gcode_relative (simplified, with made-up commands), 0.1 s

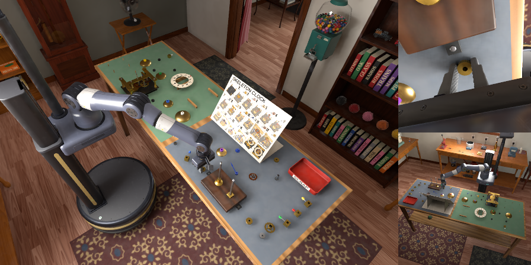R 411 -563 15, 0 -1 -100, -100 -3 0, 25. Base. Camera 1 -1084 1099, 38 52 -77, 80 -60 -1

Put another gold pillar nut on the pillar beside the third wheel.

G91 G1 X0.7 Y0.8 Z14.0 A0.0 B0.0 C0.0 S17.4
